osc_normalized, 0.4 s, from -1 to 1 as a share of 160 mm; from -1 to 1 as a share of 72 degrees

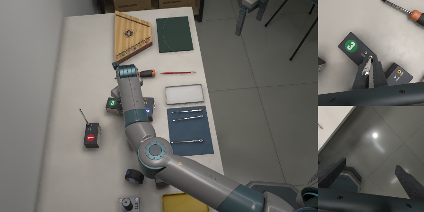R 721 -334 212, 0 0 -100, 0 -100 0, 128. L 847 277 69, 24 1 -97, 4 -100 0, 9. Camera 228 550 1126, 41 -30 -86, -64 -77 -4

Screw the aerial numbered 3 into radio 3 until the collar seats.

[-0.001, -0.002, 0.000, 0.000, 0.000, 0.000, -1.00, 0.014, 0.000, 0.036, -0.001, -0.001, -0.051, 1.00]
